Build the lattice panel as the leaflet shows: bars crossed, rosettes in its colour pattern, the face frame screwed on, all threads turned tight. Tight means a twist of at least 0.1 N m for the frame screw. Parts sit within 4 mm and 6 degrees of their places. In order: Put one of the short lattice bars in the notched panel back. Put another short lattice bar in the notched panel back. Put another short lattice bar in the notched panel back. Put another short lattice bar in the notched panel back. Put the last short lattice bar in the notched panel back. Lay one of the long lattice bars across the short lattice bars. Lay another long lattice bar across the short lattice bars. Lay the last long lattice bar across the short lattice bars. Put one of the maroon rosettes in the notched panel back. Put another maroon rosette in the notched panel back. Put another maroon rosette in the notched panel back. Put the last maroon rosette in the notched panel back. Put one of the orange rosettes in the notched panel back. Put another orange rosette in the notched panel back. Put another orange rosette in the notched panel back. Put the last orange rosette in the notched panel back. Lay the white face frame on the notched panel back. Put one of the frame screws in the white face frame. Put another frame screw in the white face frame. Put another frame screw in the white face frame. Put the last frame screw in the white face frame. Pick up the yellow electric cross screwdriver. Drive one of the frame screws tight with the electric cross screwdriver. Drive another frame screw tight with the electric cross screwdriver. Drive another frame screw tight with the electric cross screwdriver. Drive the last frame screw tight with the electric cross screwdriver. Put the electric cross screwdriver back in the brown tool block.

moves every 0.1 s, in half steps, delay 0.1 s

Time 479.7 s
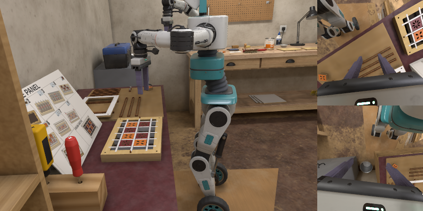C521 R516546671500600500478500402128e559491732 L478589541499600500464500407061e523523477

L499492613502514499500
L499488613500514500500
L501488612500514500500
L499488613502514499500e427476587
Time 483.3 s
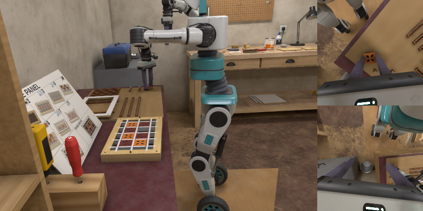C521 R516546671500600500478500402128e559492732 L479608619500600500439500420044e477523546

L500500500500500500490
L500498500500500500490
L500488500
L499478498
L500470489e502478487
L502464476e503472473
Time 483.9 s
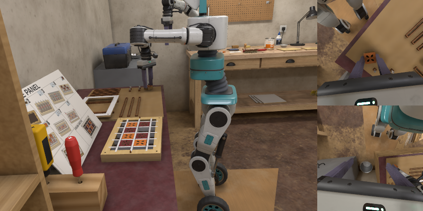C521 R516546672500600500478500402128e559492732 L479605619500600500440500420044e477522546

L500458447502498499500
L501454419502494499500
L501456402502492499500
L501460396502490499500
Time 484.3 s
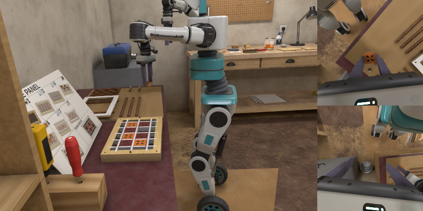C521 R516546672500600500478500402128e559492732 L479597608500600502441501419044e479516533

L501466394502490499500e544486391
L502472391502488499500e556488389
L501480389502486499500
L501486387503486501500
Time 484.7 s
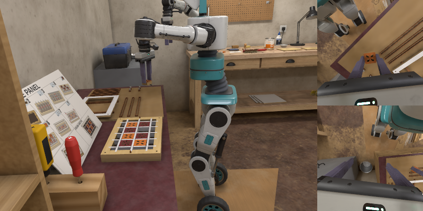C521 R516546672500600500478500402128e559492732 L479589585499600504448503415044e489513508

L501492387503486501500
L501496387503484501500
L501500389503484501500
L501504389503484501500
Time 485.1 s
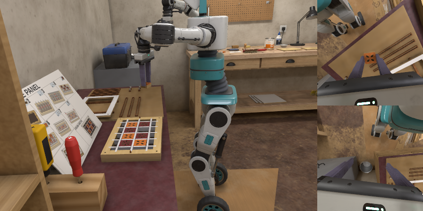C521 R516546671500600500478500402128e559492732 L480587558497600508459506409044e515520481

L501506387503484501500
L501506387503484503500
L501504387503484503500
L501502387503484501500
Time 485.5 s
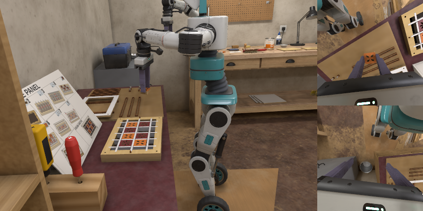C521 R516546671500600500478500402128e559492732 L480588537495599511468508406044e533526473

L501498387503484501500e584532492
L501496389501484504500
L501494389501484504500
L502494387501484502500
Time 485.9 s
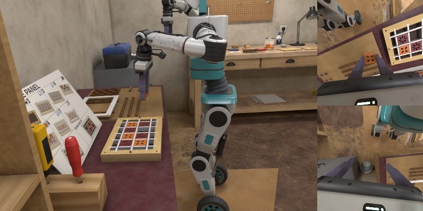C521 R516546671500600500478500402128e559491732 L481587512491599513479511403044e553533470

L499494388503486501500
L499498388501488502500e529514503
L499504388501488502500e518512502
L499514390501488502500e513506502
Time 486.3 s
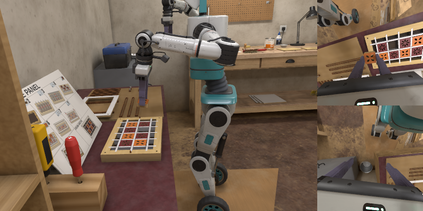C521 R516546672500600500478500402128e559492732 L482587488489598514490513401044e563535471

L498538403501490502500e504500501
L497560420498492501500e503504501
L497558450
L498544477
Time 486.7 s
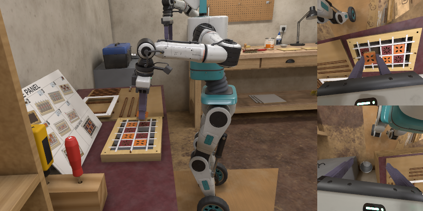C521 R516546671500600500478500402128e559492732 L482594467487598515497515401044e564536471

L498524494
hold
hold
hold
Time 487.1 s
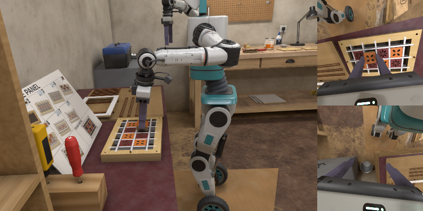C521 R516546672500600500478500402128e559492732 L482600464487598514497514401044e564536471

L500502500
L500508500
L502510499
L506508498
L507506495
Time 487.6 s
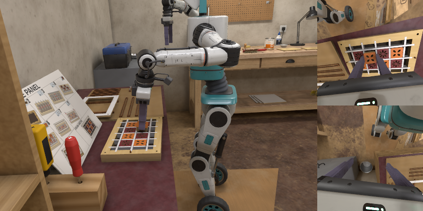C521 R516546672500600500478500402128e559492732 L482601464487598514497514401044e564536471

L505506496
L502508499
L498508501494500494500
L496508501487500488500
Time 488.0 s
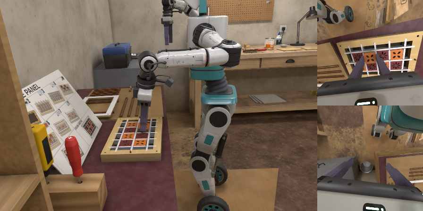C521 R516546672500600500478500402128e559492732 L483603463487598513497513401044e564536471

L496506501485500486500
L499506503487500488500
L499508503490500489500
L498510501490500491500
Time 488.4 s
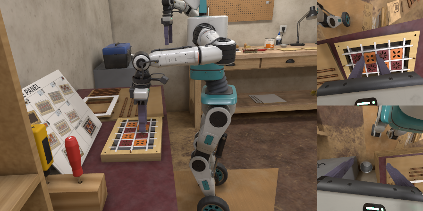C521 R516546672500600500478500402128e559492732 L482605464497600503498503400044e558533471

L498506501
hold
hold
L500500500500500500510
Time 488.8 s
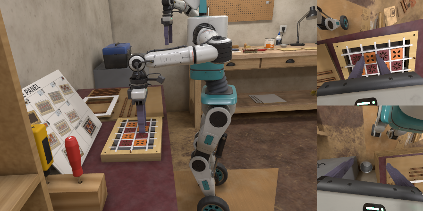C521 R516546672500600500478500402128e559492732 L482606464500600500498500400044e557533470

L500500500500500500509
hold
hold
L499496503
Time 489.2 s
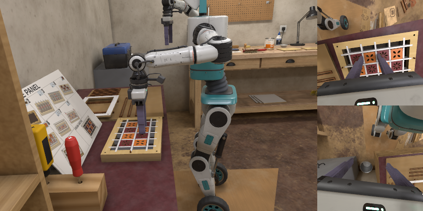C521 R516546672500600500478500402128e559492732 L482606464500600500498500400054e557533470

L496482508
L491466516500504500500
L480444534500516500500
L472430552500526500496
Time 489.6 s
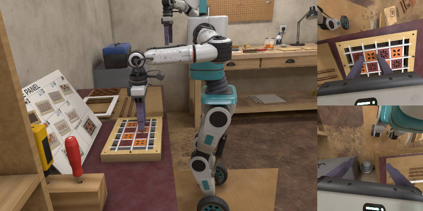C521 R516546671500600500478500402128e559492732 L481602465500600500497500400053e556532470

L466434565500532500500
L461446571501536502500
L459462572503538501500
L461472569502538499500
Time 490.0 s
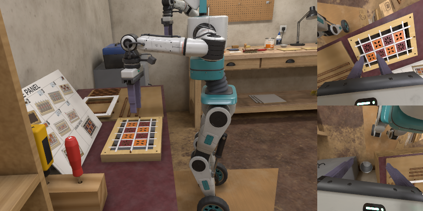C521 R516546672500600500478500402128e559492732 L474588478499600500475500403049e549530470

L463480568500538500500
L462486566501538502500
L464490566501536502500
L465494563500536500500
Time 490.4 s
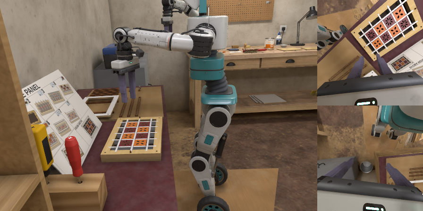C521 R516546672500600500478500402128e559492732 L464583495499600501445500417049e535526473

L465496563500538500500
L465498563500538500500
L465498563500538500500
L462500562501536502500e450480526
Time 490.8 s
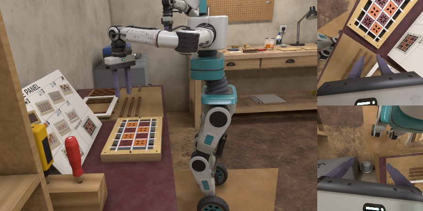C521 R516546672500600500478500402128e559492732 L457582509499600500424500436049e523523477

L461502565501536502500
L462502566500538500500
L463506568500538500500
L459510572500538500500
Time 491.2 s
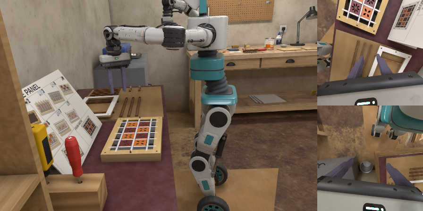C521 R516546672500600500478500402128e559492732 L448583523499600500408500460049e511519484

L459520576500538500500
L459536576500536500500
L462556566500532500500
L469570551500528500500
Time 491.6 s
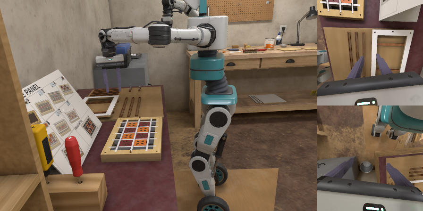C521 R516546672500600500478500402128e559492732 L440587537500600500401500483049e500519493

L483562529501516502500e477514525
L493542511501506502500
L499520503
hold
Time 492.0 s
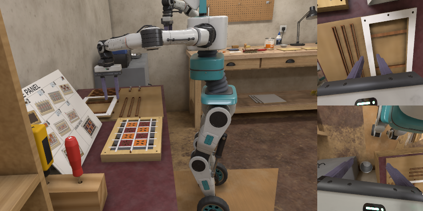C521 R516546671500600500478500402128e559492732 L436600545500600500400500497049e494522499

L499500498
hold
L500502500
L500516500
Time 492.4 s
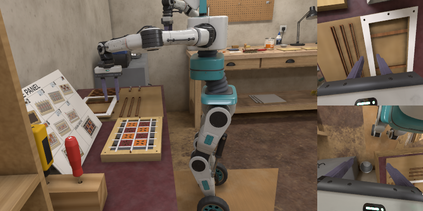C521 R516546672500600500478500402128e559492732 L436601545500600500400500497049e494522499

L500530500500498500500
L500534500
L500530500
L500518500
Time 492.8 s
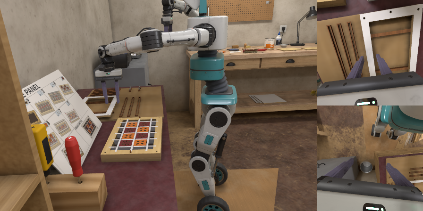C521 R516546671500600500478500402128e559492732 L436606545500600500400500496049e494524499

hold
hold
L500500500500500500460
L500500500500500500460
L500500500500500500460
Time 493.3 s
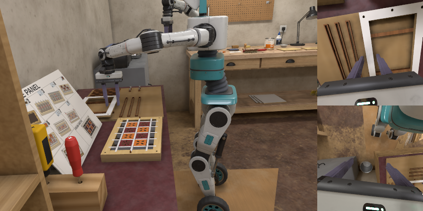C521 R516546672500600500478500402128e559492732 L436608545500600500400500496049e494525500

hold
L500500500500500500474
hold
L500496500
L500486500
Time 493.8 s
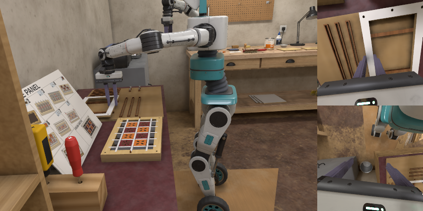C521 R516546672500600500478500402128e559492732 L436608545500600500400500496026e494525500

L502476499
L509468501
L524462502
L551456501
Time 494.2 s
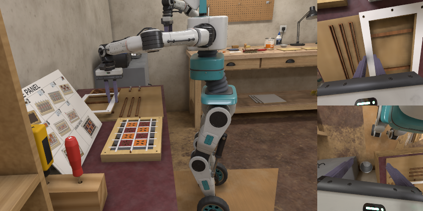C521 R516546672500600500478500402128e559492732 L437603545500600500400500496026e494524499

L574452499e544478455
L589452494500502500500
L594454490502502499500
L594458478502502499500
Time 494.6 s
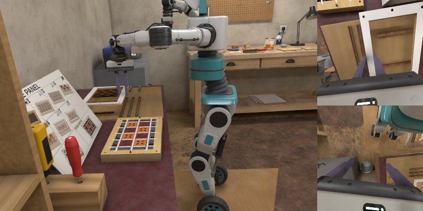C521 R516546672500600500478500402128e559492732 L456591544499600500400499497026e506520487

L590464462
L581476440499502498500
L565486420
L547496405499502498500
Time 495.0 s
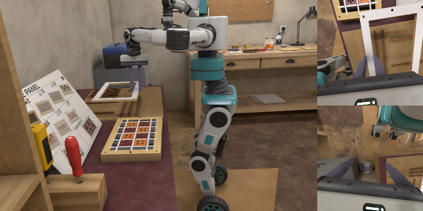C521 R516546672500600500478500402128e559492732 L472586534499600501400499498026e519522479

L534502399500502500500
L527502397
L525500396498502501500
L525496396
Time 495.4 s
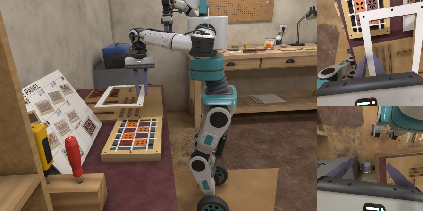C521 R516546671500600500478500402128e559492732 L479586513499600502400499500026e540528471

L527494397e571526496
L528494399498500501500e561526500
L528494399e554520502
L532496398e552510503
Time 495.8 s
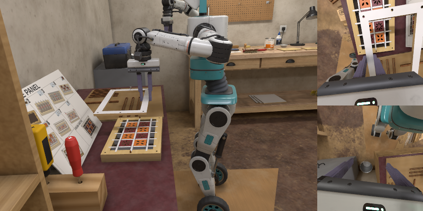C521 R516546672500600500478500402128e559492732 L486585488499600501400499501026e558534471

L532500400e550496504
L533512401498502501500
L531524406
L526544419497500499500
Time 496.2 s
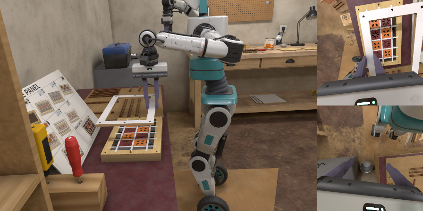C521 R516546672500600500478500402128e559492732 L493587469499600501400499502026e566533471

L522560435
L512554462
L505538485e510510503
L501518497
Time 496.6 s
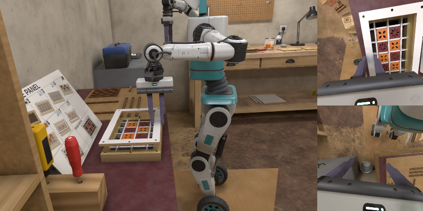C521 R516546671500600500478500402128e559492732 L497598457501600501400501501026e570533472

hold
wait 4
L499498503
hold
hold
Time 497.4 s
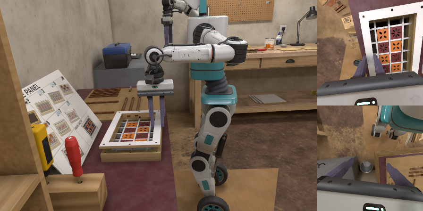C521 R516546671500600500478500402128e559492732 L497599457500600500400500501026e570534472

L500502500
L499512498
L499522498
L500520500
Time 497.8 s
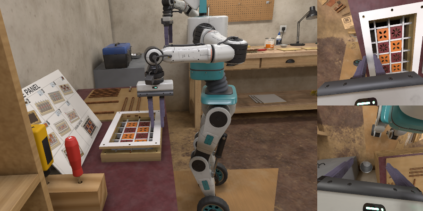C521 R516546672500600500478500402128e559492732 L497601457500600500400500501026e570534472

L498512501
hold
L501500497
L503500497
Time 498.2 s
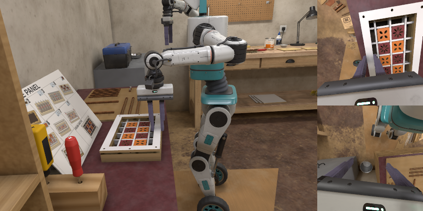C521 R516546671500600500478500402128e559492732 L497604457500600500400500501026e570534472

L504500499
L503500501
L501502504
L499502504
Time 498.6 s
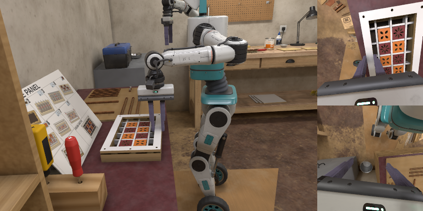C521 R516546671500600500478500402128e559492732 L497604457500600500400500501026e571534472

L497500503
L496500499
L497500497
L499504498
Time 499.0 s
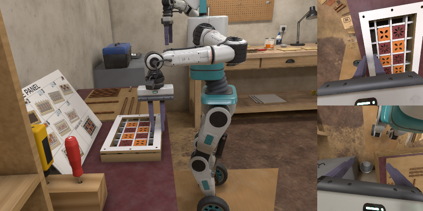C521 R516546671500600500478500402128e559492732 L497604457500600500400500501026e570534472

L500506500
L500506500
hold
hold
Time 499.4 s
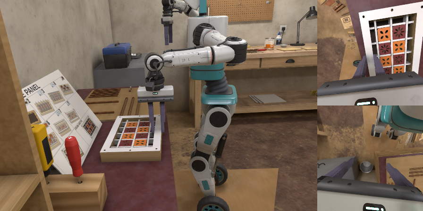C521 R516546671500600500478500402128e559492732 L497605457500600500400500502026e570534472

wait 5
L500502500500500500516
hold
hold
hold
hold
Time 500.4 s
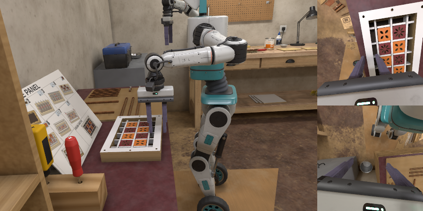C521 R516546672500600500478500402128e559492732 L497606457500600500400500502042e570534472

hold
L502492499
L502480499
L498472511
L491468535e500502500
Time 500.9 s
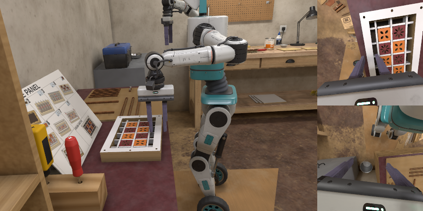C521 R516546671500600500478500402128e559492732 L497604457500600500400500502042e571534472

L486464562500500500480e496504499
L482462587e489502498
L480464600e477498495
L480466605
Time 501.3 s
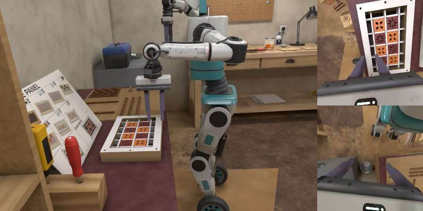C521 R516546672500600500478500402128e559492732 L494595472500600499400500501022e568534472

L478470607503500501500
L478476607
L478482607
L477490610
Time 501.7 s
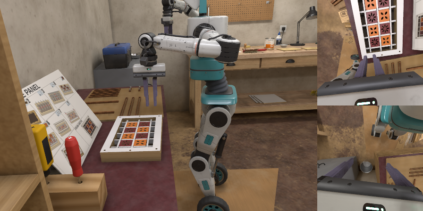C521 R516546672500600500478500402128e559492732 L490589492499600500400499501022e561532471

L477498610
L477502610
L477504610502500499500
L477506610
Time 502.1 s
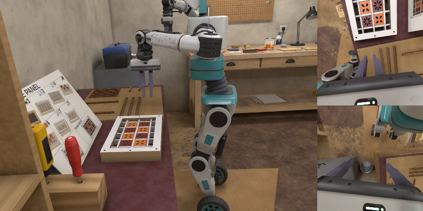C521 R516546671500600500478500402128e559492732 L484588516499600500400499502022e544528471

L477506610
L477502610e396476543
L477498610502500499500e395470556
L477494610e401468562
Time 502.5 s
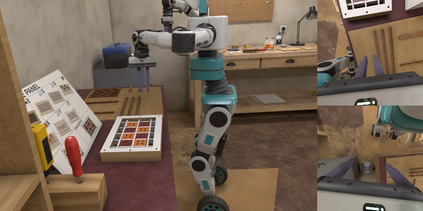C521 R516546671500600500478500402128e559491732 L479589543500600500400500502022e515521481

L479492609e408474571
L480490611e412482580
L480490611e419484588
L479492609e429484593
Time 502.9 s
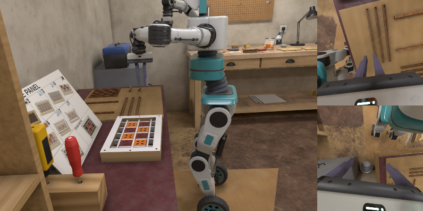C521 R516546671500600500478500402128e559492731 L474588564500600500400500501022e500518493

L479492609e438486596
L480494611e446490600
L479502609e454496603
L479514609e463502604
